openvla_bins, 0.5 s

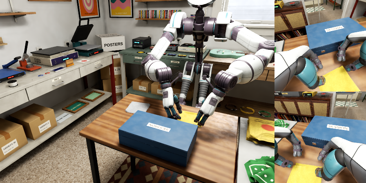R 244 133 1096, 56 75 36, -44 64 -63, 27, tips 21 34 153, 30 81 154, 6 82 154. L 346 146 1051, -18 62 76, 43 -65 63, 27, tips 21 -34 153, 30 -82 154, 5 -81 155. Base. Camera 1456, -2 -91 -42

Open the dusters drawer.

131 129 135 128 128 128 58 128 128 128 128 128 128 128 128 128 128 128 128 128 128 128 58 128 128 128 128 128 128 128 128 128 128 128 128
